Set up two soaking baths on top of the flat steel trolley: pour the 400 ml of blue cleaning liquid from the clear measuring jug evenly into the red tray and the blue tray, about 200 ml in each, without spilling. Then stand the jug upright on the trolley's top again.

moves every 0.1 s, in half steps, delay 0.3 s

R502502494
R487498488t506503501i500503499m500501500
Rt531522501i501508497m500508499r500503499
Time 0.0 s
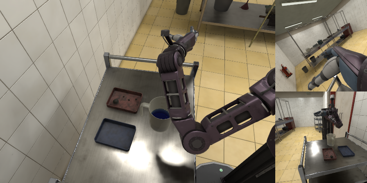C552 R540601399482529594597490522080t513490603i518589604m503590605r489590602l476588586e546641300

Rt549548489i503521488m500521494r499510496l498504498
Rt542569472i504526481m500528489r497523487l495508494
Rt509574461i504523481m500525486r496526483l492513488
Rt488553469i502512488m500518487r497516489l492512488
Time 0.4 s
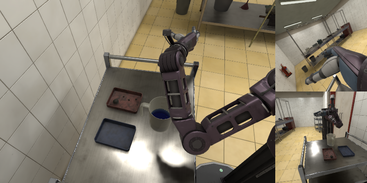C552 R539601398482529594597489522080t532501605i518594602m503595605r489592602l476588586e546641299

Ri501504495m500508493r498509492l495506494
Rt492509493i500499500m501502498l498503497
Rt496502500i499485508m501491506r500498501l499500499
Rt501498502i498466508m501470512r502481511l501493504
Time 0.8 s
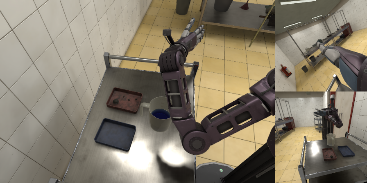C552 R540601398482529594597489522029t556580566i522618585m503626589r486617586l469599577e546641299

Rt503496503i498457501m500455507r503461511l503476508
Rt503496502i499468493m500460499r503459503l505464503
Rt502497501m500474493r502468495l504470497
Rm500489495l502484495
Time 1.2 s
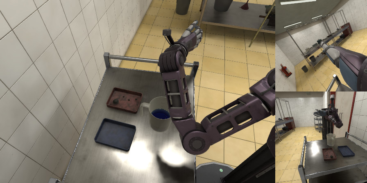C552 R540601398482529594597489522002t551584565i520591596m504606599r486607592l468595579e546641299

Rr500493497
Rr500497498l501497497
R485500497
R476500499503500500500e477498582
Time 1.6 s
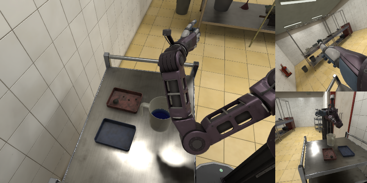C552 R539601398482529594597489522000t553580567i520568588m504571593r489568590l472560579e546641299

R460500508506500499500l500499500e477504602
R441500516508498499500e473496604
R424500529510496500500e470482602
R408502537513494499500e469474606
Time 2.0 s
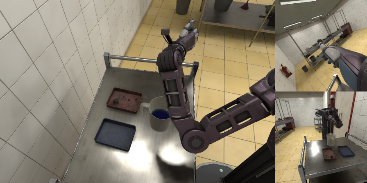C552 R538601399482528594597489522000t553580567i520568588m504571593r489566589l474558576e545641301

R404502543517492500500
R402504549520490500500
R405506554522486501500
R408510557523482499500
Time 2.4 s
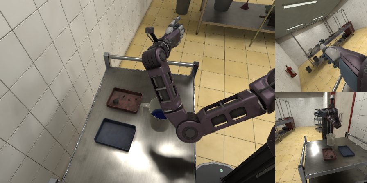C552 R524600406480522595597488523000t554580567i520568588m504571593r489566589l474557577e543641309

R413512558526476499500
R420510558529472501500
R431510553528468506500
R443508547528466509500
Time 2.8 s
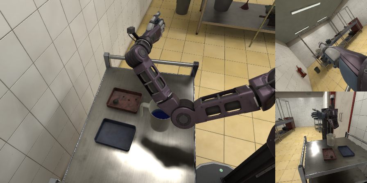C552 R506601418472509595595486529000t554580567i520568588m504571593r489566589l474557577e540639321

R448508536526464509500
R458504526524464511500
R469500515522464511500
R481494506519468511500
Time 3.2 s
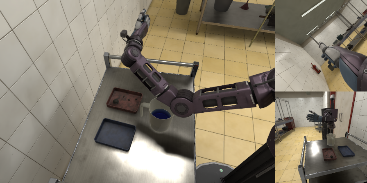C552 R492604429453492588588483545000t554580567i520568588m504571593r489566589l474557577e542640334

R492486497516476512500
R499478492513484512500
R507470488510490510500
hold
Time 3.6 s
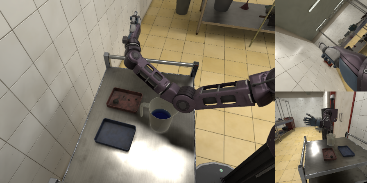C552 R483609433435483574576480562000t554580567i520568588m504571593r489566589l474557577e546644341

R518460486507500510500
hold
hold
R516458495509500512500
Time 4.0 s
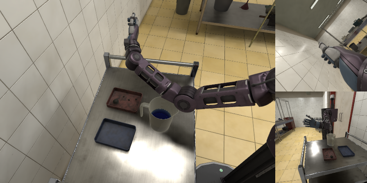C552 R481611434430481569572480567000t554580567i520568588m504571593r489566589l474557577e548645343

R516460505
R511466518511494513500
R507474525513486512500
R501484523516476509500
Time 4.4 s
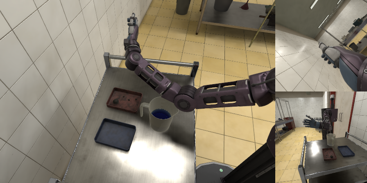C552 R481611435430481569572480567000t554580567i520568588m504571593r489566589l474557577e548645343

R497490510517466507500
R494490488516460505500
R493486470516458502500
R490486450517458497500
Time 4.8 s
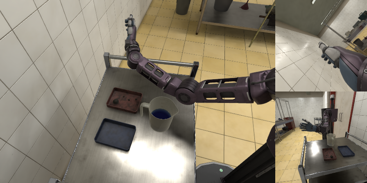C552 R477619442423480560564479574000t554580567i520568588m504571593r489566589l474557577e550644351

R489486437518456496500
R490490426518456493500
R489492417519456491500
R490496408519456491500
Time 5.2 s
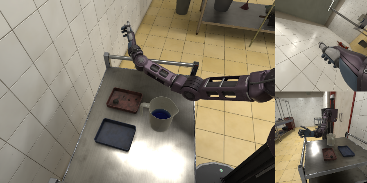C552 R473630442409479537541479589000t554580567i520568588m504571593r489566589l474557577e558648359

R494496406519458491500
R498496402519458491500
R499494397519458494500
R501494394518458496500
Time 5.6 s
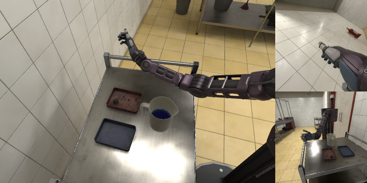C552 R471637435403477509513480597000t554580567i520568588m504571593r489566589l474557577e567651365

R504496391518458496500
R505500382517456497500
R508504374516454499500
R513502375513454499500
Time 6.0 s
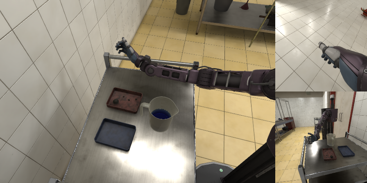C552 R471644424404478480484482597000t554580567i520568588m504571593r489566589l474557577e577650375

R516500370512452501500
R519498367508452503500
R521500364505450504500
R523498365502448504500
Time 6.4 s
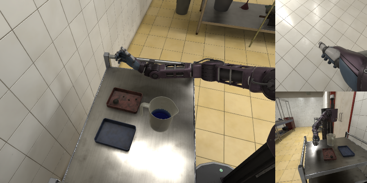C552 R473649411413479455457484589000t554580567i520568588m504571593r489566589l474557577e582644382

R525496365501446506500
R531494364496446505500
R534494363495444504500
R536492363490444503500
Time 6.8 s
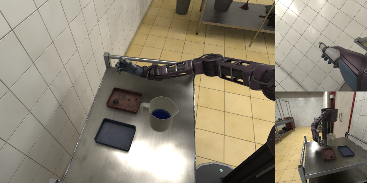C552 R477654397429480433434487574000t554580567i520568588m504571593r489566589l474557577e583639386

R538492364489442502500
R541490364487442501500
R541490371490444497500
R544494373488444493500
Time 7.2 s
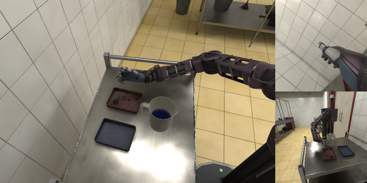C552 R482658384449481416416491553000t554580567i520568588m504571593r489566589l474557577e582636387

R543494378489446492500
R543496380489446492500
R543494385492448491500
R539494390492452491500
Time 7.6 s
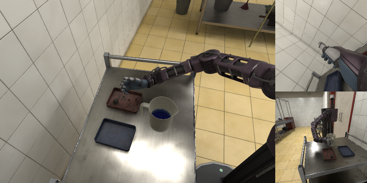C552 R490661373474482405404497527000t554580567i520568588m504571593r489566589l474557577e580635387

R533490398493458492500
R524484406494466495500e471534466
R519478417496476499500e484544468
R513478428494484501500e487544468
